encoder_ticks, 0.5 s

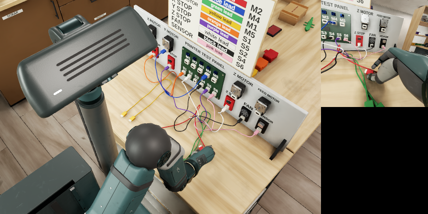R joints -94 34 135 -55 40, -7 528 21, -42 51 -75, 46 83 31, 9, tips 15 30 124, 15 64 126, 6 43 75. Torso joints 612. Base. Camera 296 27 1009, -45 42 -78, 69 73 -1
983,2438,3584,1423,2503,9,15,30,124,15,64,126,6,43,75,612,0,0,2048

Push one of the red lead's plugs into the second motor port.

979,2460,3578,1400,2498,1,16,35,123,17,55,124,6,44,74,612,0,0,2048
